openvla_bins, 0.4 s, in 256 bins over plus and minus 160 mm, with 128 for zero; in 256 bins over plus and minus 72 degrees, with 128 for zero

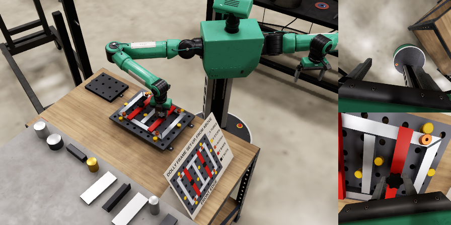R -41 15 1772, 3 68 74, 97 16 -19, 38. L 696 -170 1600, 2 68 73, -100 5 -2, 110. Base. Camera 1411, -3 -68 -74

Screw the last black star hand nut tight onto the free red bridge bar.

128 128 128 130 183 189 0 128 128 128 128 128 128 255 128 128 128
